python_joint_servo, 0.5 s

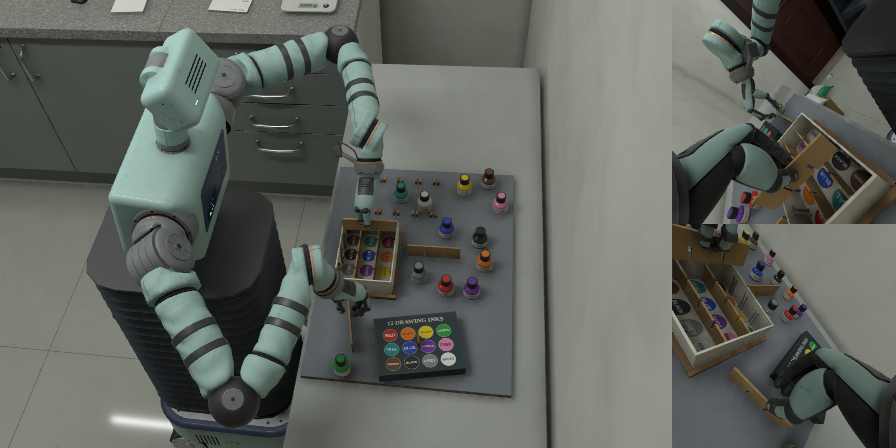R joints 47 59 -41 135 86 -111 96, 402 -171 91, -17 -3 -98, 96 21 -17, 14, tips 12 26 104, 18 53 106, 3 53 105. L joints 78 58 -70 117 108 -55 -5, 416 43 123, 6 -5 -100, 0 100 -5, 0, tips 12 -34 104, 17 -44 106, 4 -45 105. Torso joints 232. Base. Camera 623 -1014 1482, -16 60 -78, 99 15 -9
right.servo_j([0.818, 1.033, -0.710, 2.353, 1.502, -1.930, 1.670])
right.gripper.move(0.014)
right.move_thumb(0.012, 0.026, 0.104)
right.move_index(0.018, 0.053, 0.106)
right.move_middle(0.003, 0.053, 0.105)
left.servo_j([1.358, 1.015, -1.215, 2.046, 1.882, -0.962, -0.094])
left.gripper.move(0.000)
left.move_thumb(0.012, -0.034, 0.104)
left.move_index(0.017, -0.044, 0.106)
left.move_middle(0.004, -0.045, 0.105)
torso.move(0.232)
base.move(0.000, 0.000, 0.000)

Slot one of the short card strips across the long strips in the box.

right.servo_j([0.782, 1.006, -0.725, 2.326, 1.432, -1.901, 1.635])
right.move_thumb(0.013, 0.026, 0.104)
left.servo_j([1.302, 1.037, -1.194, 2.059, 1.852, -0.899, -0.121])
left.move_thumb(0.014, -0.044, 0.100)
left.move_index(0.017, -0.037, 0.103)
left.move_middle(0.004, -0.042, 0.104)
